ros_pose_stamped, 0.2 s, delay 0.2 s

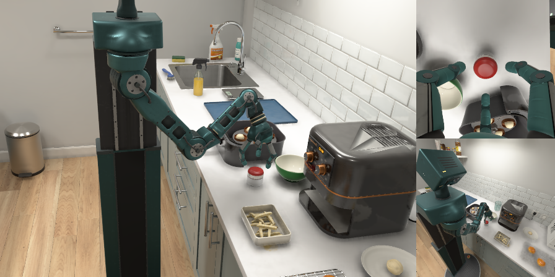R 31 467 106, -4 2 -100, -83 -56 3, 82, tips 0 -50 152, 43 25 152, -43 25 152. Base. Camera 1335 -107 878, -86 25 -44, 25 97 5
pose: {position: {x: 0.0311, y: 0.4669, z: 0.1062}, orientation: {x: 0.881, y: -0.472, z: -0.024, w: 0.003}}
gripper: {position: 0.0819}
thumb: {thumb_x: 0.0000, thumb_y: -0.0495, thumb_z: 0.1520}
index: {index_x: 0.0426, index_y: 0.0246, index_z: 0.1523}
middle: {middle_x: -0.0425, middle_y: 0.0246, middle_z: 0.1523}
base: {forward: 0.0000, left: 0.0000, turn_left: 0.000}

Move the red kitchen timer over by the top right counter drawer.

pose: {position: {x: 0.0295, y: 0.4655, z: 0.1009}, orientation: {x: 0.891, y: -0.455, z: -0.001, w: 0.000}}
gripper: {position: 0.0824}
thumb: {thumb_x: 0.0000, thumb_y: -0.0497, thumb_z: 0.1520}
index: {index_x: 0.0428, index_y: 0.0249, index_z: 0.1523}
middle: {middle_x: -0.0427, middle_y: 0.0249, middle_z: 0.1523}
base: {forward: 0.0001, left: 0.0000, turn_left: 0.000}
